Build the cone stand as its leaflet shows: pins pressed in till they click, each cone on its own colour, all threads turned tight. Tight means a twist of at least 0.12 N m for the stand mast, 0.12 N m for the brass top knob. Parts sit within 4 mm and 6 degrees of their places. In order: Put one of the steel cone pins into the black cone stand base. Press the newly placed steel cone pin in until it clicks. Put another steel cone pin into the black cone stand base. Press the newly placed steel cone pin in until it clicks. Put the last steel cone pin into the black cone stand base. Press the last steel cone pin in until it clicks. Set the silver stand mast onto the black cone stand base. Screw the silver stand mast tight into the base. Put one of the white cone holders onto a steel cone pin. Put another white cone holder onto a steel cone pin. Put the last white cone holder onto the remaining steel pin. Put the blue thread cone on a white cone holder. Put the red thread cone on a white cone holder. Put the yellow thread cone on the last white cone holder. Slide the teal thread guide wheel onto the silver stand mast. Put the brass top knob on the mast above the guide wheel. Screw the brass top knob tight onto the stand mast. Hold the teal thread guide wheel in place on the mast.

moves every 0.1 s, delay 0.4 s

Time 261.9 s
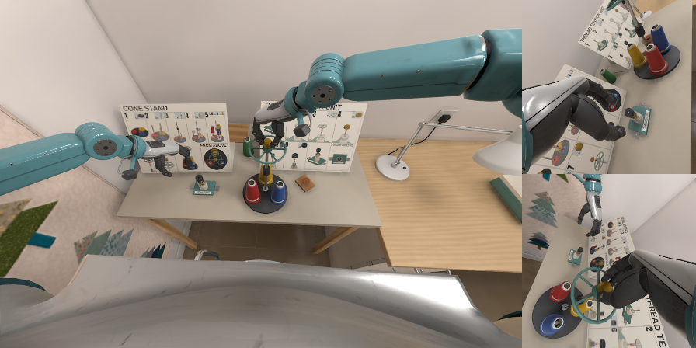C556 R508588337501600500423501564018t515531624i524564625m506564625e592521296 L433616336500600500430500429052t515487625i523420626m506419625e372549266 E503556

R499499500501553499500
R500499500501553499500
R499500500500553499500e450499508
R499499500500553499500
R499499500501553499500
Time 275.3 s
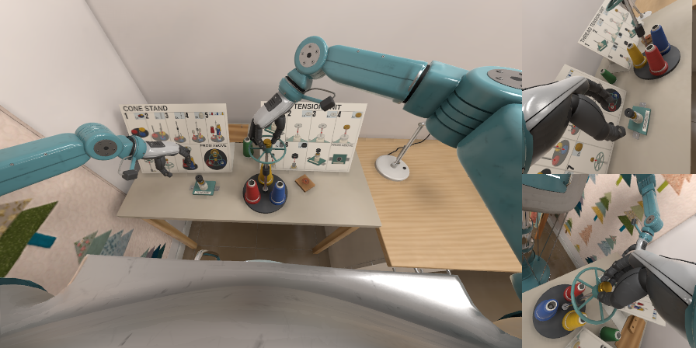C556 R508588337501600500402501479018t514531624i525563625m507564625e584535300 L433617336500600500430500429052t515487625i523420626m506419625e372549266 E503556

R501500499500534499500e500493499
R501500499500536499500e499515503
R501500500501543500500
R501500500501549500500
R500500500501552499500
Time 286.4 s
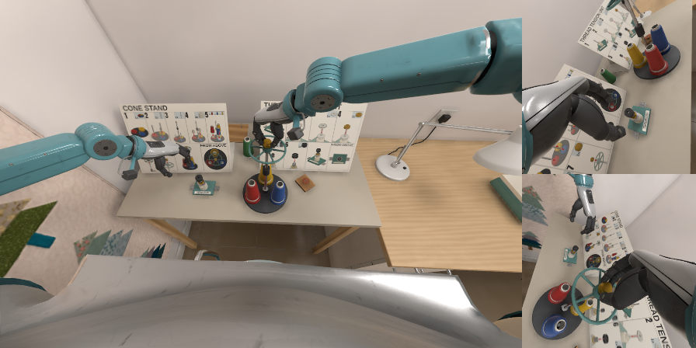C556 R508588337500600500422500562019t510531623i524563625m507565626e591516296 L433616336500600500430500429052t515487625i523420626m506419625e372549266 E503556

Rm500502499
Ri499501500
Rm500499500
hold
hold
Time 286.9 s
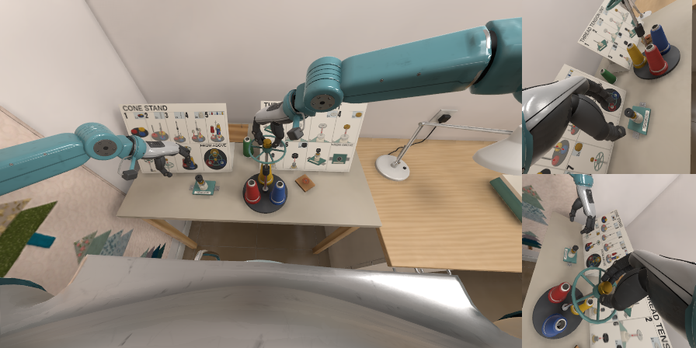C556 R508588337500600500422500563026t509527623i525567625m508569625e591516296 L433616336500600500430500429052t515487625i523420626m506419625e372549266 E503556

hold
Rt502496500i500503500m500503500
Rt504491501i500508500m499507500
R500499500t504492501
Rt504495501
Rt502498500
hold
Rt501499500
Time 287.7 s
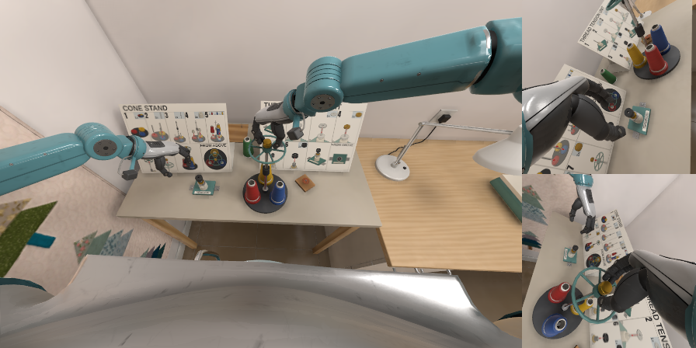C556 R508588337500600500422500563038t512520624i524573625m507574626e591516296 L433616336500600500430500429052t515487625i523420626m506419625e372549266 E503556

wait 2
R500502500
R500503500
R500505500
R500506500
R500507500
R500506500
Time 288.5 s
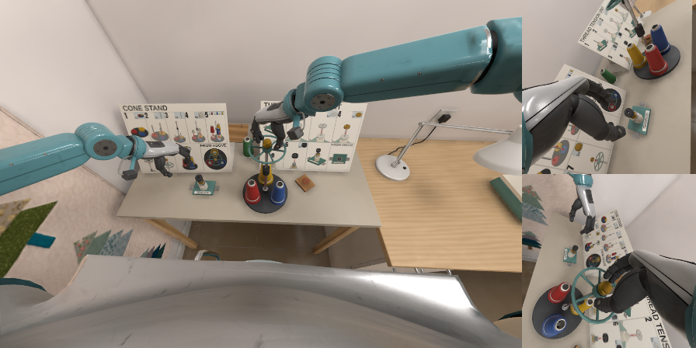C556 R508588337500600500422500563043t515518624i524575625m507575626e591516296 L433616336500600500430500429052t515487625i523420626m506419625e372549266 E503556

hold
hold
hold
hold
Rt500504500i500497500m500496500
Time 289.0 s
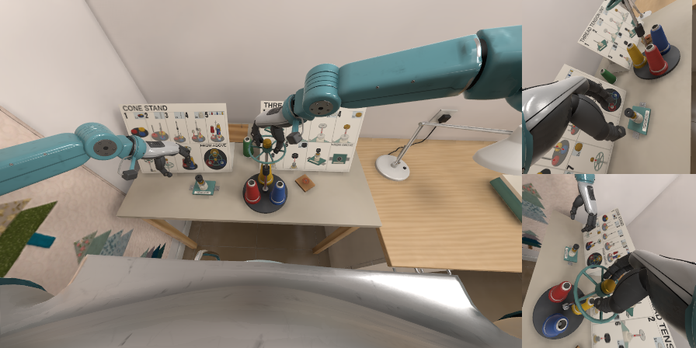C556 R508591337500600500422500563043t515518624i524575625m507575626e590518296 L433616336500600500430500429052t515487625i523420626m506419625e372549266 E503556

Rt500505500i500495500m500494500
Rt500505500
Rt500505500i500495500m500494500
Rt500504500i500495500m500497500
Rt500504500i500495500m500499499
Rt500504500i500495500
Rt500505500i500494500
Rt500505500i500497500
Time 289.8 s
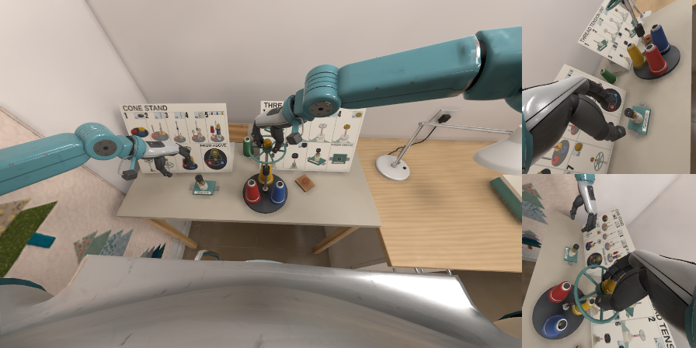C556 R508591337500600500422500563033t515523624i524570625m507570626e591518296 L433616336500600500430500429052t515487625i523420626m506419625e372549266 E503556

Rt500502499i500498499m500499500
Rt500506498i499496498m500497499
hold
Rt501506499i499495499m500497500
hold
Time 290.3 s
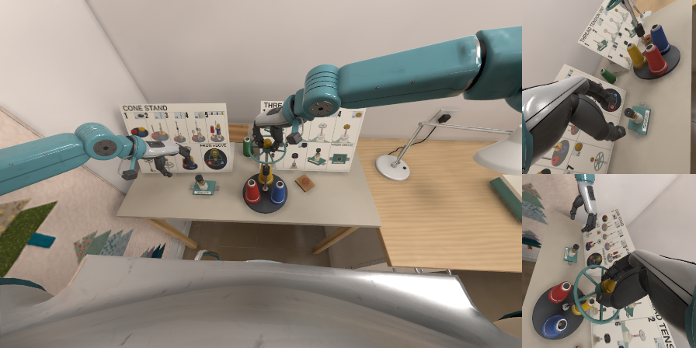C556 R508591337500600500422500563025t515528625i524566626m507569625e591518296 L433616336500600500430500429052t515487625i523420626m506419625e372549266 E503556

Rt501506499
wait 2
R500501500500497499500
R500501500500493500500
R501501500500492500500
R501501500500492500500
R500501500500492500500
R500501500500493500500
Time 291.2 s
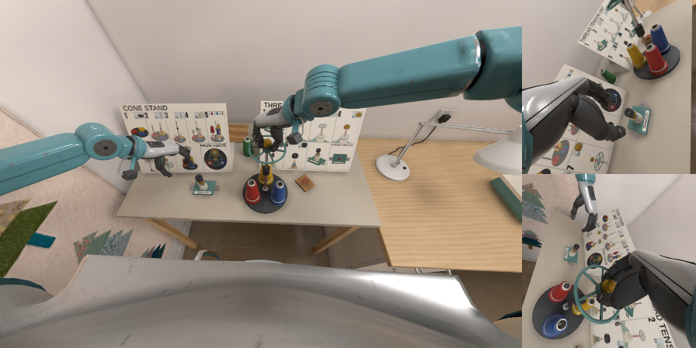C556 R508591337501600500420500560024t515528624i524566626m507567625e591518296 L433616336500600500430500429052t515487625i523420626m506419625e372549266 E503556

R500500500500496500500
hold
hold
Rt500505499i500496499
Rt500502500i500499500m500499500
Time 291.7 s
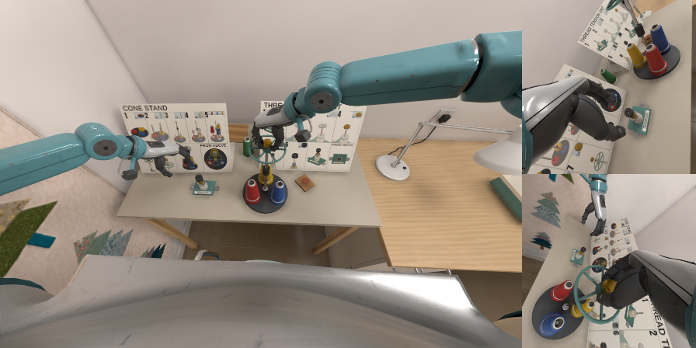C556 R508591337500600500413500549024t515528624i524566626m507567625e591520296 L433616336500600500430500429052t515487625i523420626m506419625e372549266 E503556

Rt500499500i500501500m500501500
Rt500499500i500502500m500502500
Rt500498500i500502500m500502500
Rt500497500i500503500m500503500
Rt500494500i500507500m500506500
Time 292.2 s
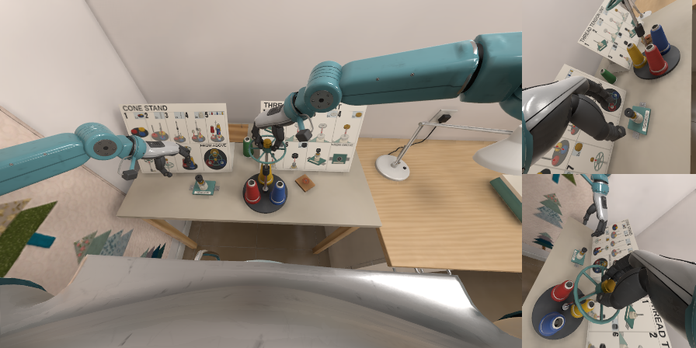C556 R508591337500600500413500548026t515527625i524567626m507568625e591520296 L433616336500600500430500429052t515487625i523420626m506419625e372549266 E503556

Rt500491500i499512500m500509500
Rt500492500i499512500m500507500
Ri499509499m500503500
Ri500503500
Ri501498500
Ri501496500
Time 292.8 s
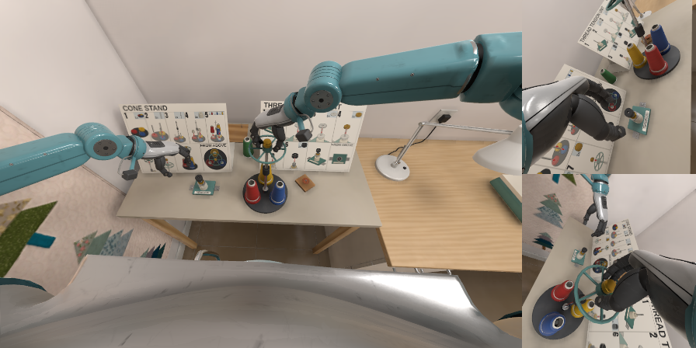C556 R508591337500600500413500548041t515520625i524576626m507576625e591520296 L433616336500600500430500429052t515487625i523420626m506419625e372549266 E503556

hold
R500497500
R500486500500501500500
R502475500500502500500
R512469502500504500500e511482491
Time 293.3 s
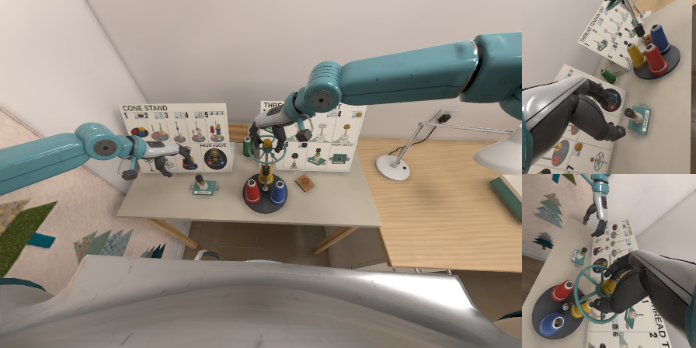C556 R508591337500600500413500548047t515516625i524578625m507577625e591520296 L433616336500600500430500429052t515487625i523420626m506419625e372549266 E503556

R525470505500506500500e518483487
R539481507499507500500e528490482
R549493509499507500500
R554499509500507500500
R554502507500507500500
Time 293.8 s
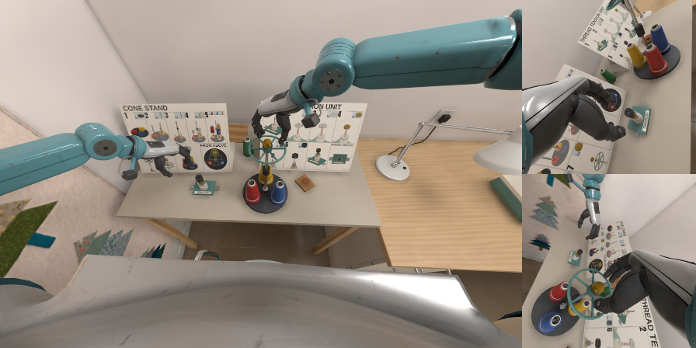C556 R513579338500600501415500553047t515516625i524578625m507577625e596514292 L433616336500600500430500429052t515487625i523420626m506419625e372549266 E503556

R553509503500508499500
R551515499499508499500e529509474
R548522494500508500500e527511473
R545528490500507500500e525512472
R541533485500507499500
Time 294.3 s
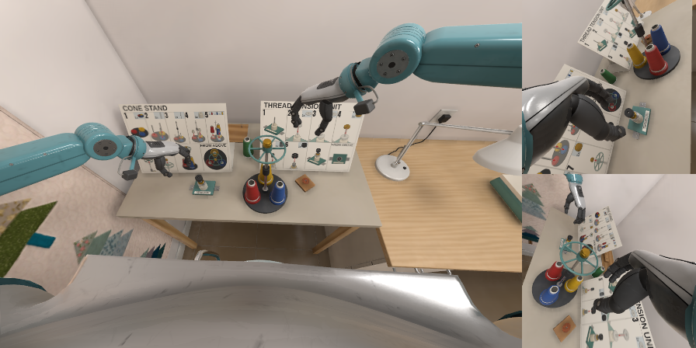C556 R541578340500600500424500564047t515516625i524578625m507577625e614517280 L433616336500600500430500429052t515487625i523420626m506419625e372549266 E503556

R537535484500507499500
R536537483500507500500
R536538482499507500500
R535537482500506500500
R533536483500506500500
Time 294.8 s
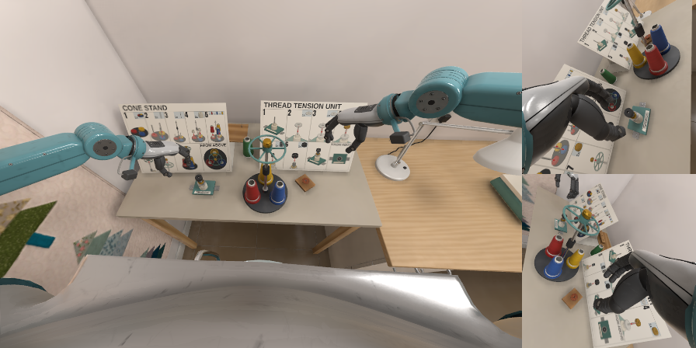C556 R564593334500600501433500574047t515516625i524578625m507577625e626524265 L433616336500600500430500429052t515487625i523420626m506419625e372549266 E503556

R524531488500505500500
R514524493
R506514498
hold
hold
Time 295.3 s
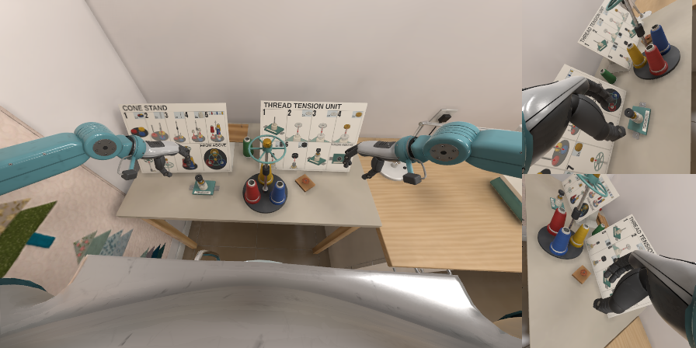C556 R581612325500600500442500581047t515516625i524577625m507577625e632532252 L433616336500600500430500429052t515487625i523420626m506419625e372549266 E503556

hold
hold
hold
hold
hold
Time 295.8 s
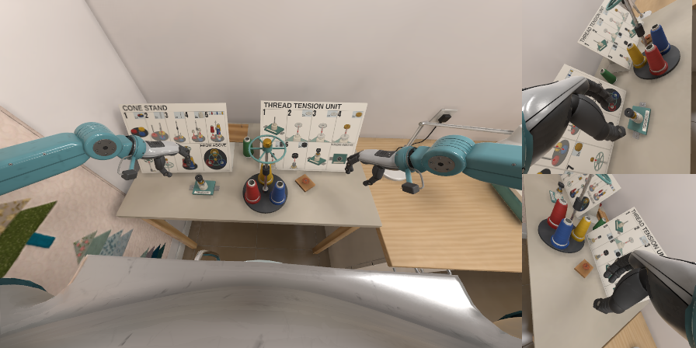C556 R583616324500600500442500582047t515516625i524577625m507577625e632534252 L433616336500600500430500429052t515487625i523420626m506419625e372549266 E503556

hold
hold
hold
hold
hold
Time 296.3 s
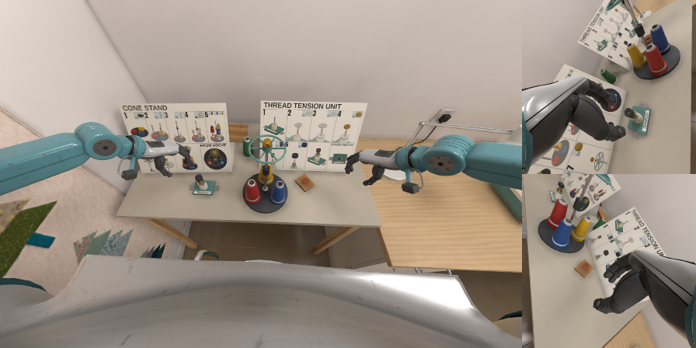C556 R582616324500600500442500582047t515516625i524577625m507577625e632533252 L433616336500600500430500429052t515487625i523420626m506419625e372549266 E503556

done
